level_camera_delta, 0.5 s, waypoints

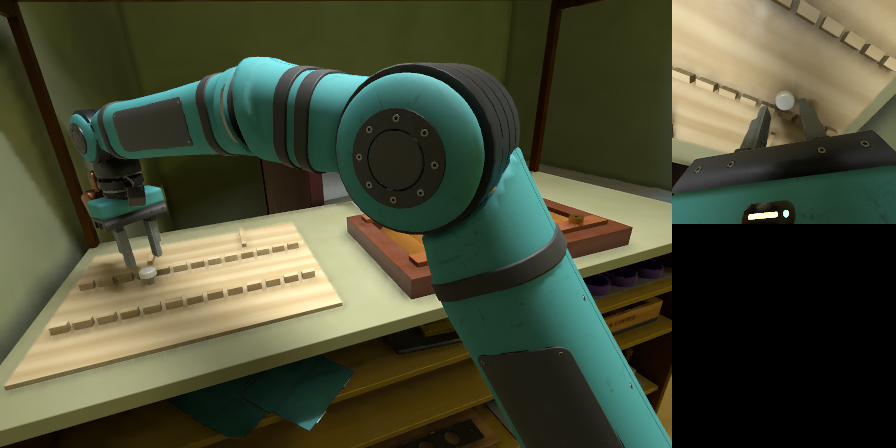R -383 277 600, 0 100 1, -56 0 -83, 40. Base. Camera 346, -2 37 93, 100 7 0

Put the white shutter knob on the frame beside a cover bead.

R500531499 B500500500
